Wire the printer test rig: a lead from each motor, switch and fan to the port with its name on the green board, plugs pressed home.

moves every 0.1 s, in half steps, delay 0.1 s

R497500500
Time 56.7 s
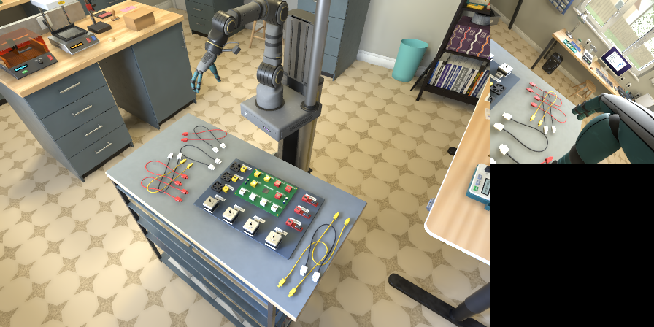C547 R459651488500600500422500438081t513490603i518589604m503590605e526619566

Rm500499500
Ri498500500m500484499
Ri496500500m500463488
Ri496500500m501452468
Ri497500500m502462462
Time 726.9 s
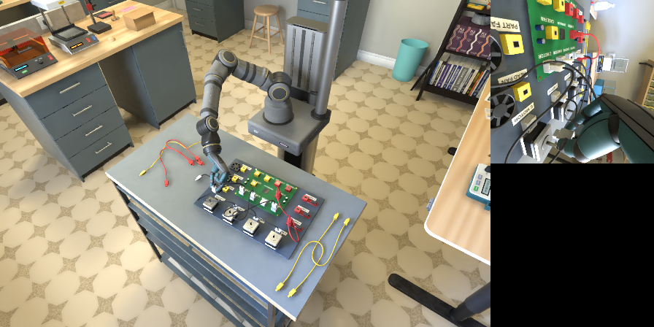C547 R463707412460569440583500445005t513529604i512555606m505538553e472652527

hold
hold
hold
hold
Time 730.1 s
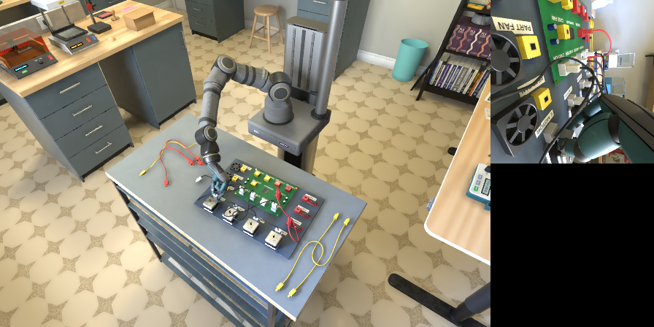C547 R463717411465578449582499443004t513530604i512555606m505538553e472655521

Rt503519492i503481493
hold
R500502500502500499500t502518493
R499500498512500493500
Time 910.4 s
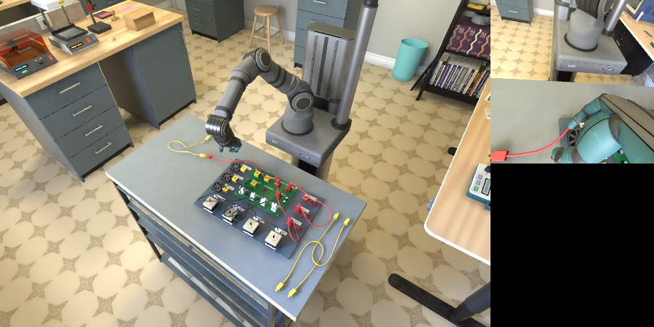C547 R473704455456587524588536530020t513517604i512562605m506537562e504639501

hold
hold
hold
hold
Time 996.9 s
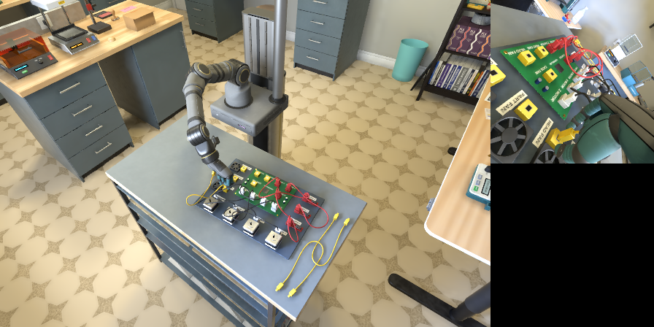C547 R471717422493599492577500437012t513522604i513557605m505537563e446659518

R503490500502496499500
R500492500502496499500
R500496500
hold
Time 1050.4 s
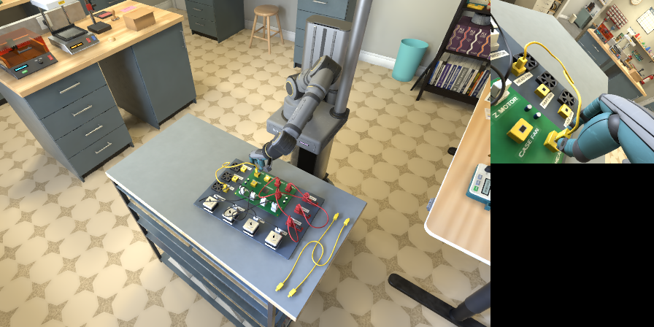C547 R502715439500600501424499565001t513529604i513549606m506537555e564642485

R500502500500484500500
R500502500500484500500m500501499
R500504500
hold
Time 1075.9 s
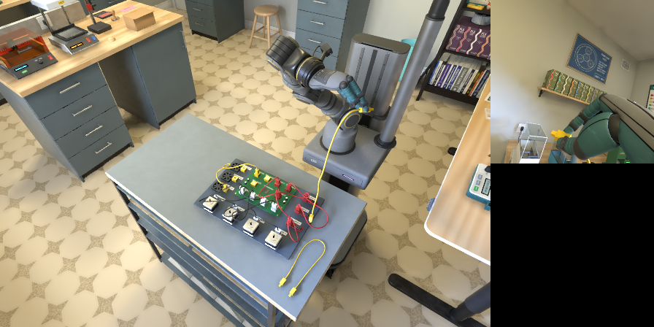C547 R556597375567563461512439422001t514530605i513549606m506538553e545641460

R544488573t502518492i503481492
R536490561t502520491i504480491
R527492545t502521492i504479491
R513496526
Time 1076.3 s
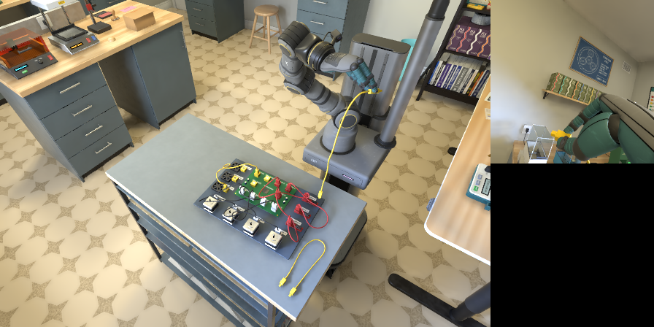C547 R564595388567563461512439422000t514530604i513549606m506538553e540641475

R504498512t501519493i504480492
Rt500513496i502486495
Rt500509497i502489496
hold
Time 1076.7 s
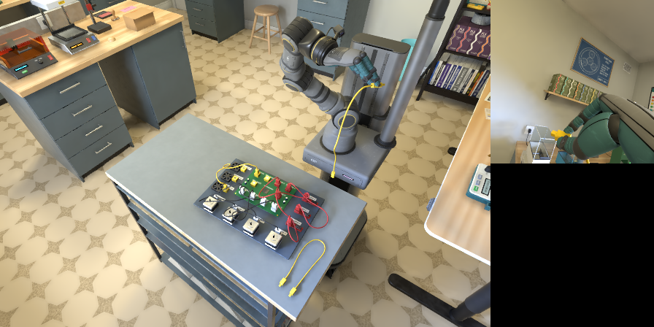C547 R566594391567563461512439422000t514530605i513549606m506538553e540641478

hold
hold
hold
B500497500
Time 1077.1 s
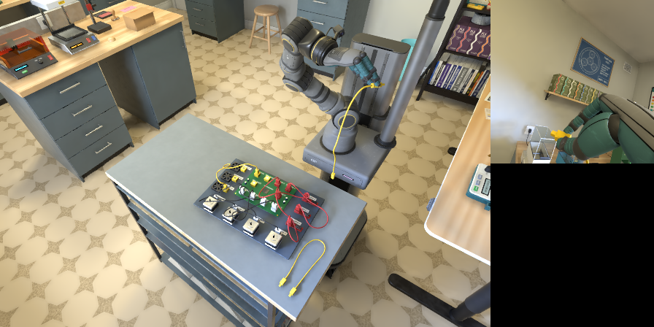C547 R566594391568563461513439422001t514529605i513549606m506538553e540641478

B500490500
B500480500
B500470500
B500461500
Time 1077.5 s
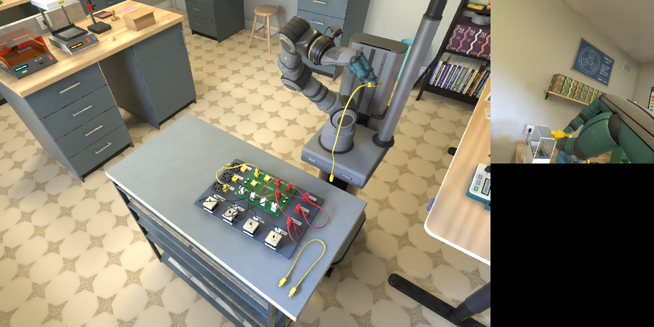C547 R563594393567563462513439422001t514529605i513549606m506538553e537641481

B500452501
B500444501
B500438501
B500433500
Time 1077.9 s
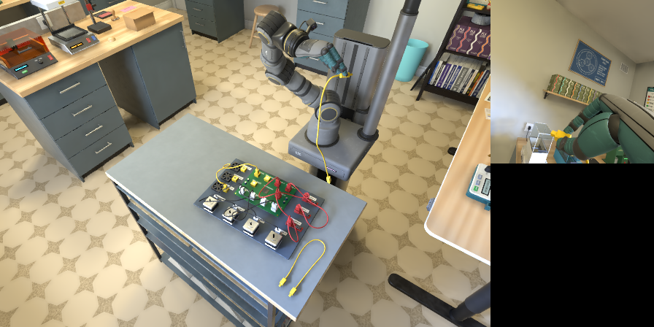C547 R546594407568563462513439422001t514529605i513549606m506538553e517641496

B500430500
B500427500
B500426501
B500426501
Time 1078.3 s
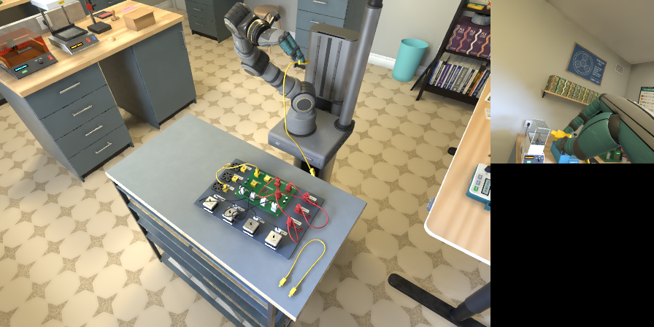C547 R524594425568563462513439422001t514529605i513549606m506538553e495641514

B500428501
B500431500
B500436500
R502500499 B500441501
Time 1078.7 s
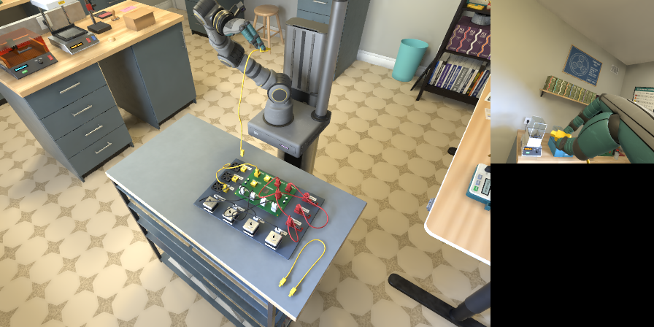C547 R504594441568563462513439422001t514529605i513549606m506538553e478641528

B500448501
B500456500
B500466500
B500475500
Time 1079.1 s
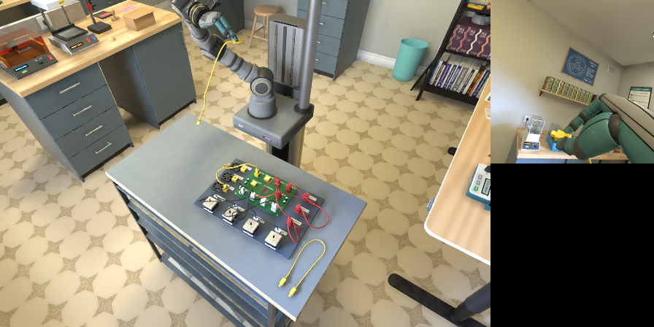C547 R487594455568563462513439422001t514529605i513549606m506538553e461641541

B500485500
hold
hold
hold
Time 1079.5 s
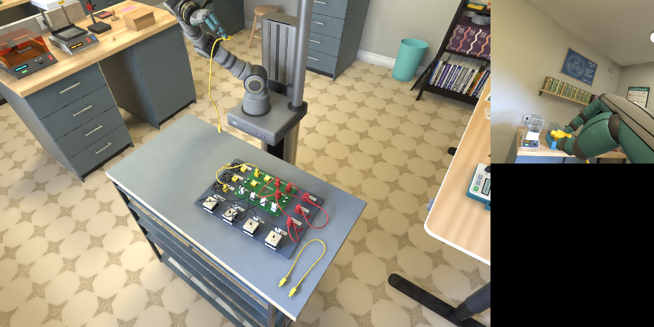C547 R481594459568563462513439422001t514529605i513549606m506538553e455641546

hold
hold
hold
hold
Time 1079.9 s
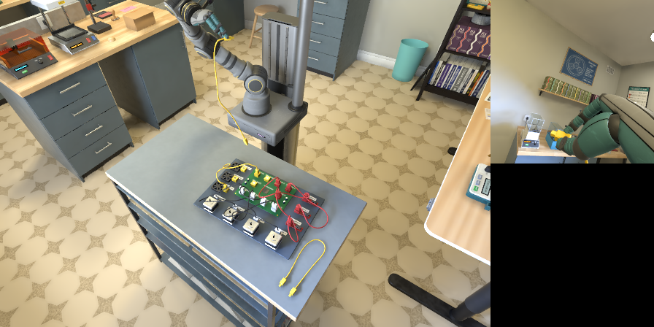C547 R482594459568563462513439422001t514529605i513549606m506538553e455641546

hold
hold
hold
hold
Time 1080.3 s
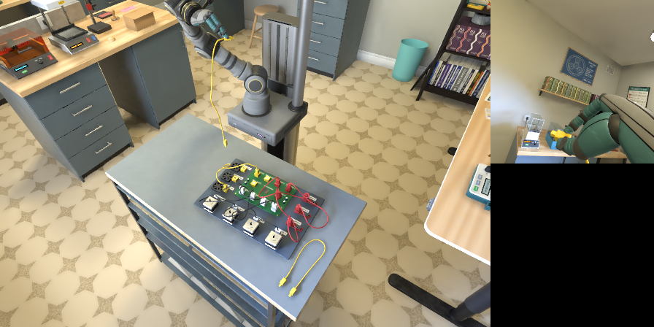C547 R482594459568563462513439422001t514529605i513549606m506538553e455641546

hold
hold
hold
hold
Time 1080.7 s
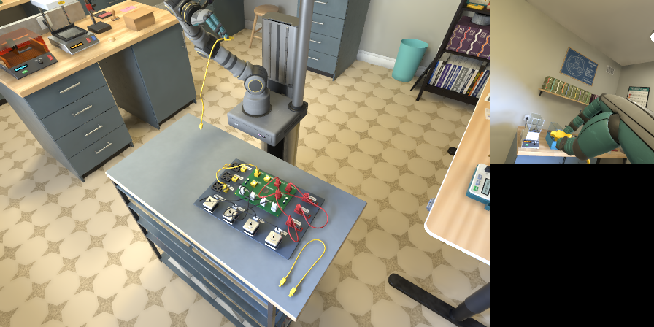C547 R482594459568563462513439422001t514529605i513549606m506538553e455641546

hold
hold
hold
hold
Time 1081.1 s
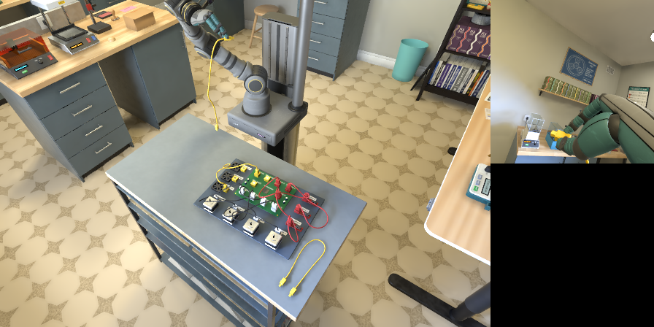C547 R482594459568563462513439422001t514529605i513549606m506538553e455641546

hold
hold
hold
hold
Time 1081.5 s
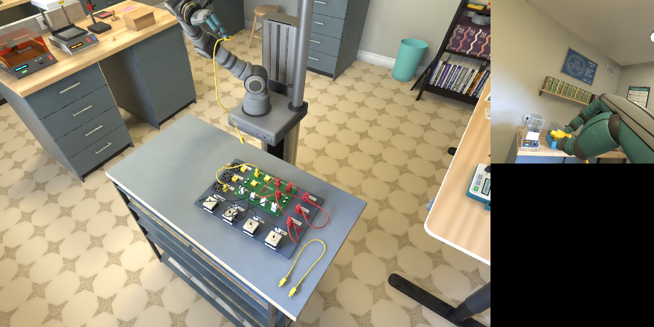C547 R482594459568563462513439422001t514529605i513549606m506538553e455641546

hold
hold
hold
hold
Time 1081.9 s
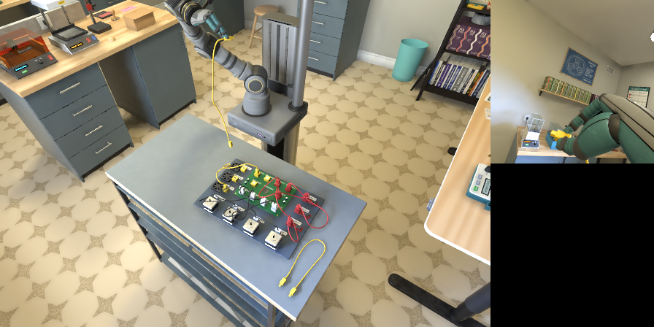C547 R482594459568563462513439422001t514529605i513549606m506538553e455641546

hold
hold
hold
hold
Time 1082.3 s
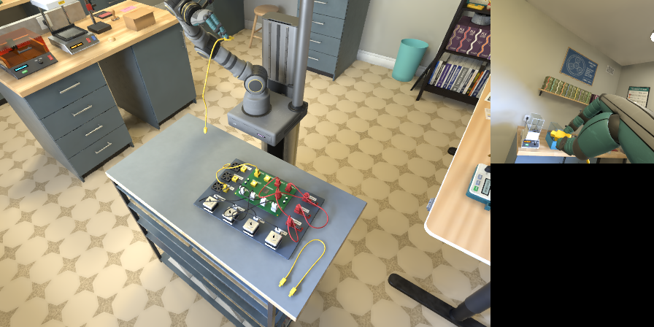C547 R482594459568563462513439422001t514529605i513549606m506538553e455641546

hold
Rt500511496i502490497
hold
hold
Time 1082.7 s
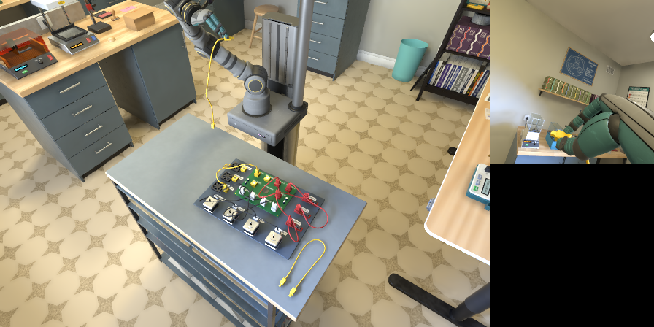C547 R482594459568563462513439422001t514529605i513549606m506538553e455641546

hold
hold
hold
hold
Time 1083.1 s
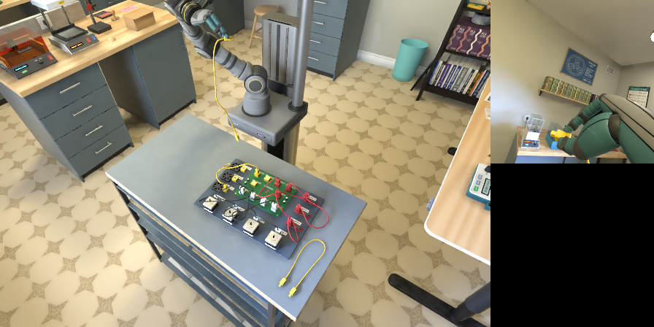C547 R482594459568563462513439422001t514530604i514550606m506538553e455641546

hold
hold
B500494500
B500480500
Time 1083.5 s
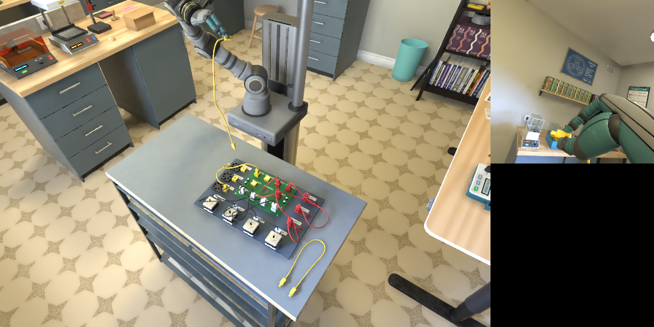C547 R482594459568563462513439422001t514530604i514550606m506538553e455641546

B500464499
B500451499
B499446499
B499449499
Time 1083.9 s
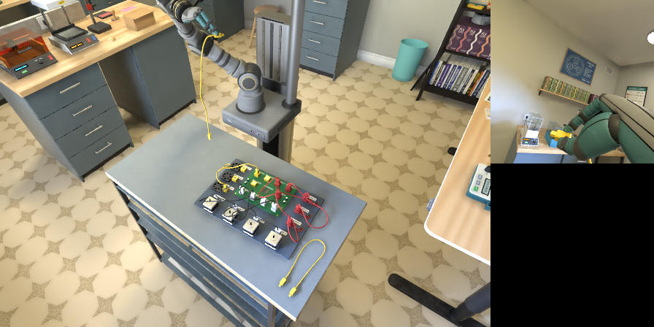C547 R470594468568563462513439422001t514530604i514550606m506538553e441641557

B500459499
B500474499
hold
Rt502510497i501488496
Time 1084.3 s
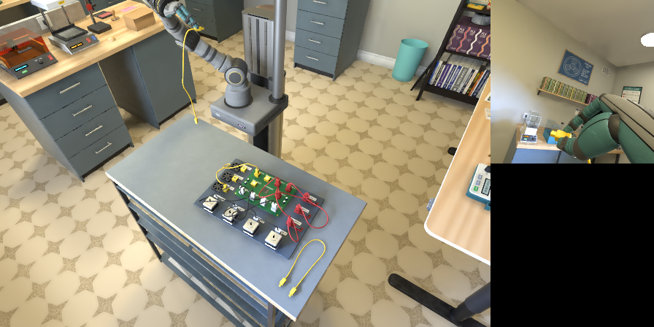C547 R457594478568563461512439422001t514530604i514550606m506538553e432641565

hold
hold
hold
hold
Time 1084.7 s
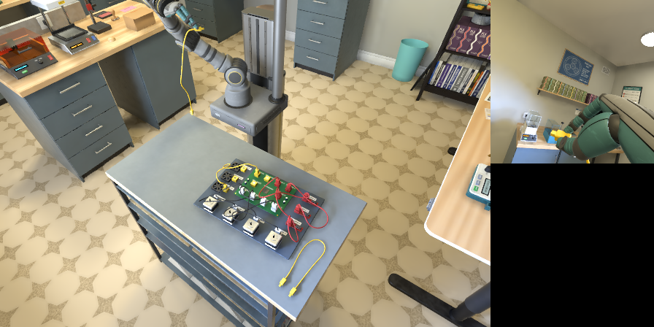C547 R458594478568563462513439422001t515530604i513549606m506538553e432641565

hold
hold
hold
hold
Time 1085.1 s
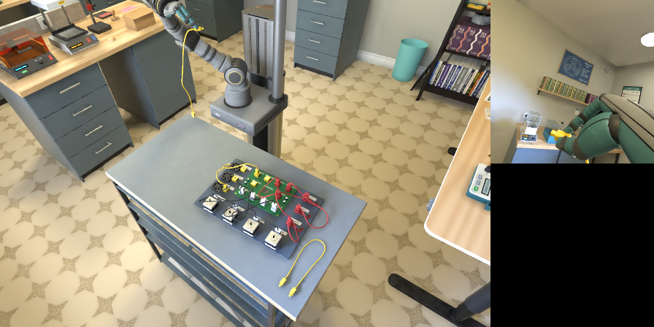C547 R458594478568563462513439422001t515530605i513549606m506538553e432641565

hold
hold
R488510492501502507500
R476524483501504514500
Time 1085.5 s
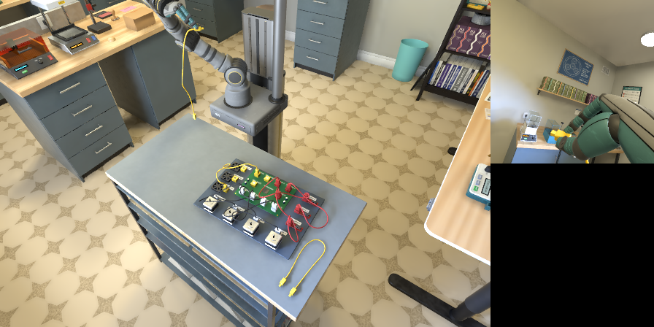C547 R458594478568563462513439422001t515530605i513549606m506538553e432641565

R458546467503508526500
R443564456505510535500
R434576448506510542500t500510497i502489496
R433580446505508545500t500512496i502487495
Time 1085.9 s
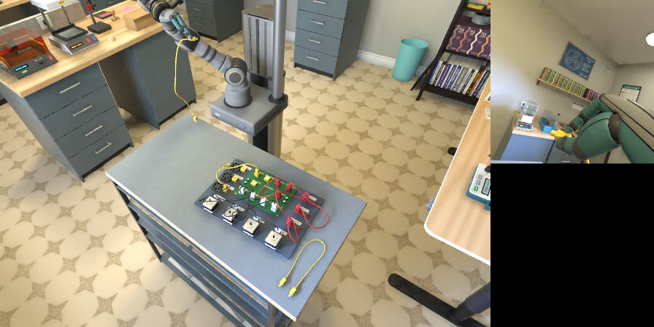C547 R452601473557572460517442421001t515530605i513549606m506538553e432641563

R433582446502508547500t500514495i503485494
R434584448501506548500t500517494i503484494
R437588451501506548500t500519493i503482493
R445596454499504547500t501520491i502480491
